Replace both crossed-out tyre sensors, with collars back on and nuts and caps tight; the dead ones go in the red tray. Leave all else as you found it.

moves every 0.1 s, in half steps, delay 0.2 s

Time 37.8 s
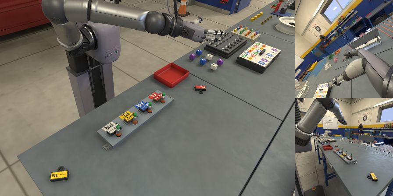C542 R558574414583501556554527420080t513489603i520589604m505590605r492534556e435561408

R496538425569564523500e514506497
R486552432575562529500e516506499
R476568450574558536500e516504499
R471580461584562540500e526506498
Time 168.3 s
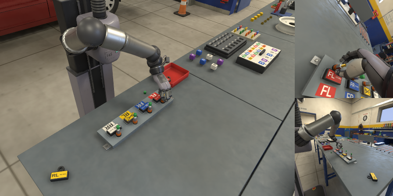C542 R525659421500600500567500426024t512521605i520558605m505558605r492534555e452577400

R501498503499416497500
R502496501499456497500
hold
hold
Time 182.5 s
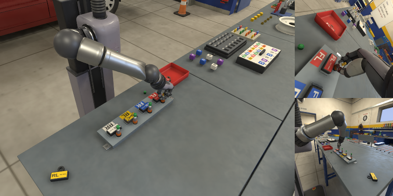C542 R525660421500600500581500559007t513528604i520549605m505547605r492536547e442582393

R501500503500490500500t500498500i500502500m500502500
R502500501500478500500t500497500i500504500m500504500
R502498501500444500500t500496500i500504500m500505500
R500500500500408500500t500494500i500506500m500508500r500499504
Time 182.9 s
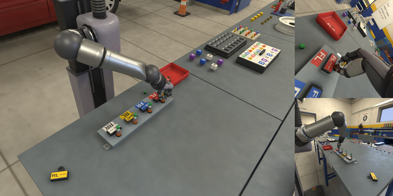C542 R525660421500600500575500566013t513526604i521552605m505550605r492536547e443584392

R500500500500384500500t500496500
R501498503500376500500i499503500r500499504
R501498503500374500500m500502501r500499505
R499498504500372500500
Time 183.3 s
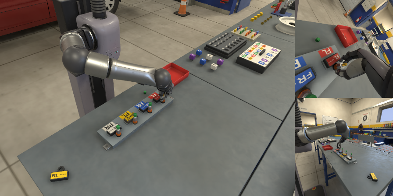C542 R525660420500600499526501597023t513521604i520557605m505557605r492535550e451596390

R499498504502372501500r500499504
R499498504502372501500
R499498502500374500500
R499498502500374500500
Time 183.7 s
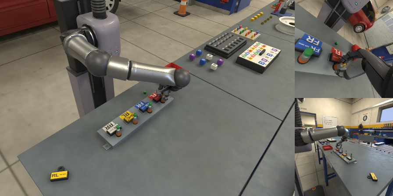C542 R525660421500600500451500587024t513521604i520558605m505558606r492534555e467602399

R499498502499374502500e554490559
R499498504499372502500e541464560
R501496503499372502500e530438562
R499496502500372500500e516426555
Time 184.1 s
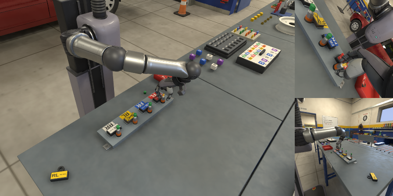C542 R525660421500600500404500529024t513521604i520558605m505558606r492534556e477600409

R497498501500374500500e503428541
R497498501500374500500
R497498501500374500500
R499498502500374500500
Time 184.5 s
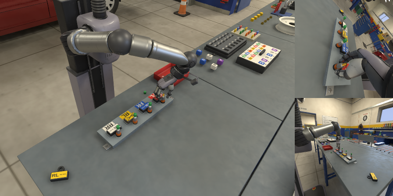C542 R525660421500600500416500446024t513521604i520558605m505558606r492534556e479588416

R499498502500374500500
R499498502500374500500
R499498502500374500500
R499498502500374500500
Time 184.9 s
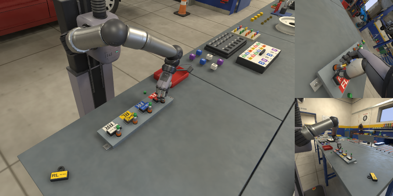C542 R525660421500600500478500403024t513521604i520558605m505558606r492534556e473580414

R499498502499374502500
R499498504499374502500
R499500504500374500500
R498500503502374501500
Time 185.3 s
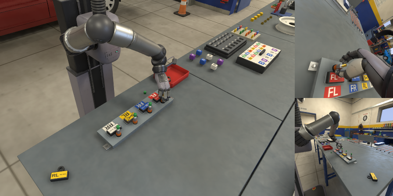C542 R525659421500600500552500414024t513521604i520558605m505558606r492534556e461575406

R499498502500374500500
R499498502500380500500
R501498503499416497500
R502498501499456497500
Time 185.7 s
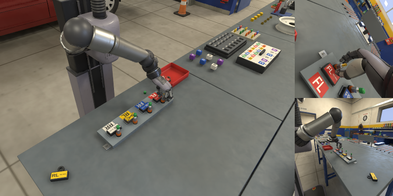C542 R524660421499600500593501464024t513521604i520558605m505558606r492534556e446576398

hold
hold
hold
Rt500504500i500496500m500495500
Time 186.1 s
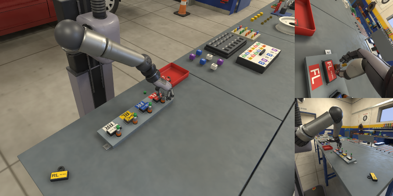C542 R525659421500600500599500483024t513521604i520558605m505558606r492534556e443577396

R501498503502502501500t500505500i500495500m500494500
R501498503502504501500t500505500i500495500m500494500
R501498503500504500500t500504500i500494500m500494500
R501500503500504500500t500504500i500495500m500494500
R501500503500506500500t500504500i500494500m500494500
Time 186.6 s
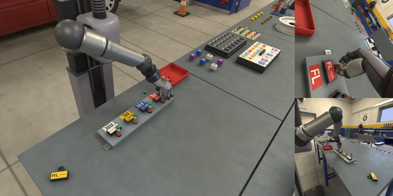C542 R525659421500600500598500481013t513526605i520552606m505551606r492534556e444576396

R501500503500508500500t500501499i500498499m500499499
R499500502500516500500t500506498i500497499m500498498r500500499
R499500502499548502500t501510496i499496498m500497497r500500498
R501500503499586502500t501513496i499495498m500495498r500500497e551496525
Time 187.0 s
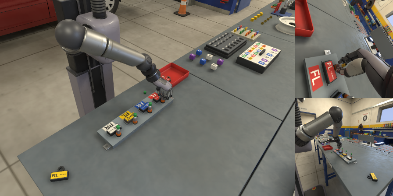C542 R525659421500600500597500478010t513526605i520549606m505548606r492534556e444576397

R501500503497614501500t501511497i499494498
R503498502498624499500t502510497r500500498
R502498501498628499500r500500498
R501498503498628499500r500500498
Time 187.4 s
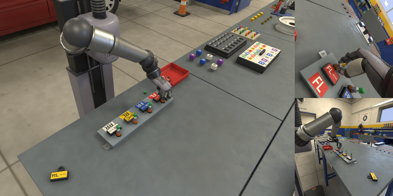C542 R525660421499600500574501433007t512529604i520549605m506548605r492534553e455575402

R499500502497628501500
R501500503499628502500t503510497i498494498r500500498
R501500503500628500500
R501500503500626500500
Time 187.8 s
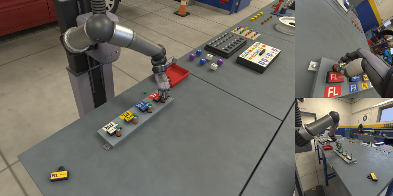C542 R525659420500600500506500400007t512528604i521549605m506548605r492534551e469578412

R501500503500626500500t503510497r500501498
R501500503500626500500
R501500503500626500500
R499500502498626499500
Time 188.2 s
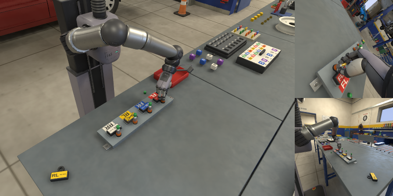C542 R525660421500600500434500425007t512528604i520549605m506548605r492534549e477585416

R499500502499626502500r500501499
R500498500499626502500
R500498500500626500500
R500498500498626499500
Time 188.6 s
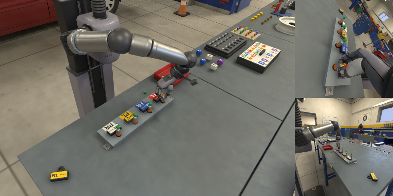C542 R525660421500600500400500501007t513528604i520549606m506548605r492535547e480593415

R499500502500628500500
R499500502500628500500e440522425
R499500502500628500500e418536410
R500498500500628500500e407534412
